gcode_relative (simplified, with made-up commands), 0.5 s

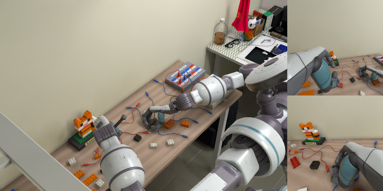R 685 108 13, 0 65 -76, 100 0 0, 8, tips 24 38 133, 26 78 135, 9 54 92. L 638 399 277, 1 -58 -82, -100 0 -1, 6, tips 24 -39 133, 26 -78 135, 8 -54 92. Camera -244 1157 1560, 50 -54 -68, -74 -67 -1

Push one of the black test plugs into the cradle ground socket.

T1 G91 G1 X1.1 Y-0.1 Z-9.4
T2 G91 G1 X0.0 Y0.0 Z0.0 A0.0 B0.0 C0.0 S5.8
